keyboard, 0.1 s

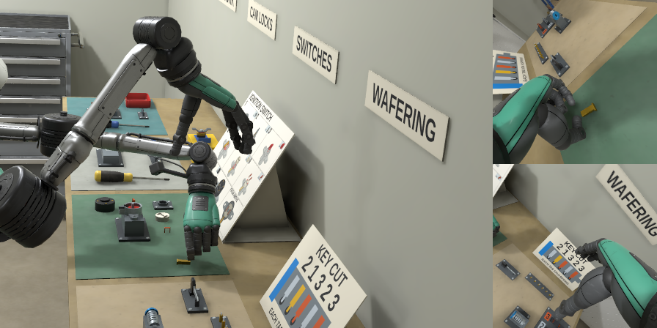R -36 402 1316, 0 100 0, 90 0 44, 96, tips 15 -12 123, 21 106 124, 4 106 125, -13 107 122, -28 104 102. L -66 744 1616, 1 100 1, -4 -1 100, 10, tips 17 -29 107, 18 -64 108, 7 -44 74, -10 -40 66, -21 -39 60. Base. Camera 762, 2 31 95, 100 -7 0

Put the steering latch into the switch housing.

L> a1 f4 w1 x1
